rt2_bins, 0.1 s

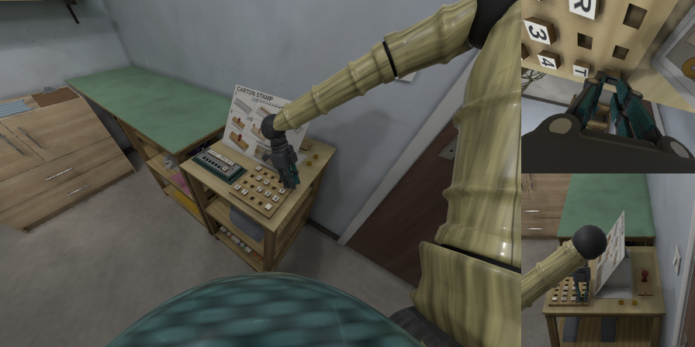R 578 -166 49, -28 -32 -91, 74 -67 0, 21. Head -5 46. Camera 131 -7 564, 70 -6 -71, -8 -100 0

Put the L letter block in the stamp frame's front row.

0 128 128 129 128 128 128 223 128 128
